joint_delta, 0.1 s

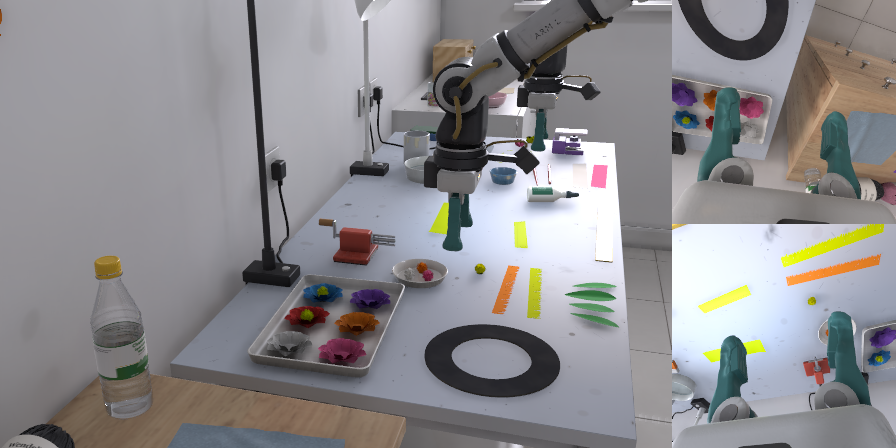R joints 19 16 -1 114 1 50 -21, 407 -309 1016, 0 0 -100, 0 100 0, 72. L joints -3 26 0 101 0 53 2, 481 160 1010, 0 0 -100, 0 100 0, 72. Torso joints 686. Camera 340 1081 1386, 30 -88 -37, -95 -31 -3

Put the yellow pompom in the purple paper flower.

R500499501498500503501500 L500500501498500502501500 T474
